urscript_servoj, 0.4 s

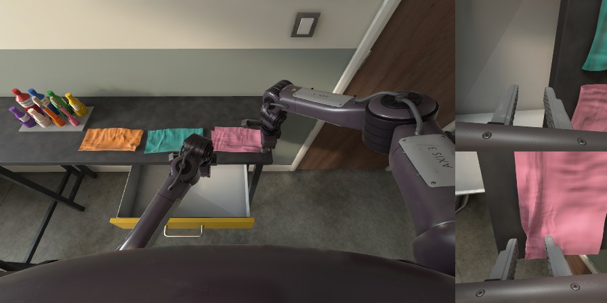R joints 77 18 -109 56 -61 -1 41, 584 -150 888, 6 0 -100, 100 0 6, 34. L joints 4 5 -27 97 4 -87 -67, 478 80 902, 22 0 -98, 98 0 22, 33. Torso joints 871. Base. Head 0 57. Camera 127 -1 1568, 54 0 -84, 0 -100 0
servoj([1.3411, 0.3087, -1.9083, 0.9792, -1.0615, -0.0116, 0.7148]) # right
rq_move(177) # right
servoj([0.0627, 0.0809, -0.4706, 1.6999, 0.0682, -1.5219, -1.1641]) # left
rq_move(179) # left
set_torso([0.871])
set_base([0.000, 0.000, 0.0000])
set_head([-0.0004, 1.0016])

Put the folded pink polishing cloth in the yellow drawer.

servoj([1.3223, 0.2884, -1.9151, 0.9347, -1.0466, -0.0018, 0.6973]) # right
rq_move(178) # right
servoj([0.3957, -0.1177, -0.3635, 1.2241, 0.0162, -1.5398, -1.2074]) # left
set_base([0.000, 0.000, 0.0005])
set_head([0.0009, 1.0014])
